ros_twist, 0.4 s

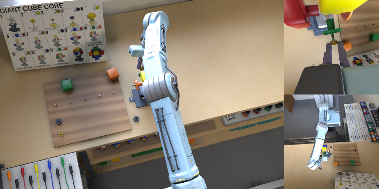R 677 -18 151, -45 34 -83, 2 93 38, 14. Base. Camera 82 234 1336, 36 -16 -92, -28 -96 6

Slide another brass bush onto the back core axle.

twist: {linear: {x: -0.015, y: 0.001, z: -0.001}, angular: {x: 0.00, y: 0.00, z: 0.00}}
gripper: {position: 0.000}
cmd_vel: {linear: {x: 0.000, y: 0.000}, angular: {z: 0.000}}
